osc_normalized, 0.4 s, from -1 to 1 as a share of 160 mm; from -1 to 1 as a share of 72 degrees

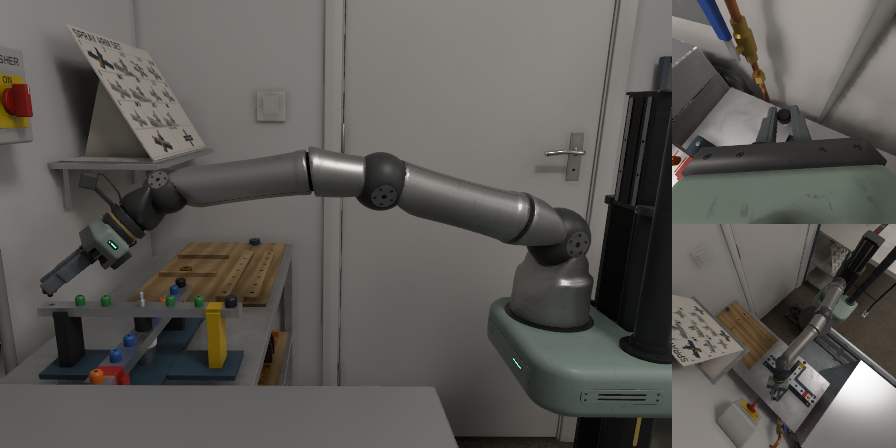R 912 188 143, 70 41 -59, 51 -86 0, 18. Base. Camera 478 889 403, -1 -97 -23, -100 1 1

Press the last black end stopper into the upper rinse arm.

[-0.008, -0.004, -0.098, 0.000, 0.000, 0.000, 0.99, 0.000, 0.000, 0.000]
